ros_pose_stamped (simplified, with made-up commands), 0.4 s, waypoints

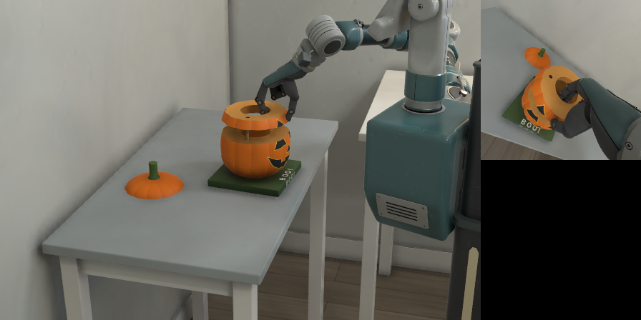R 464 -133 170, 1 0 -100, 96 26 1, 34, tips 15 23 124, 23 72 125, 7 73 125, -11 42 56, -22 42 51. Base. Camera -503 1350 841, 54 -74 -41, -81 -58 -2
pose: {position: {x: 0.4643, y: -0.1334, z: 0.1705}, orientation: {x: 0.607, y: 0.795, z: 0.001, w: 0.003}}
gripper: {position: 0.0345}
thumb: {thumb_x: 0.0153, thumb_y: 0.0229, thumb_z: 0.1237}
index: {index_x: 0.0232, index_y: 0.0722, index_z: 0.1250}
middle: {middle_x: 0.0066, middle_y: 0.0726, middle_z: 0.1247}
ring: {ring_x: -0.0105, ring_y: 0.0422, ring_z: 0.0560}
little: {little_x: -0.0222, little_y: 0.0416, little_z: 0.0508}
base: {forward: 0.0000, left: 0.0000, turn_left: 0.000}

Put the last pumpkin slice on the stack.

pose: {position: {x: 0.4653, y: -0.1333, z: 0.1661}, orientation: {x: 0.610, y: 0.792, z: 0.003, w: 0.008}}
gripper: {position: 0.0203}
thumb: {thumb_x: 0.0165, thumb_y: 0.0417, thumb_z: 0.1189}
index: {index_x: 0.0225, index_y: 0.0623, index_z: 0.1229}
middle: {middle_x: 0.0055, middle_y: 0.0631, middle_z: 0.1222}
ring: {ring_x: -0.0107, ring_y: 0.0424, ring_z: 0.0558}
little: {little_x: -0.0216, little_y: 0.0417, little_z: 0.0514}
base: {forward: 0.0000, left: 0.0002, turn_left: 0.000}
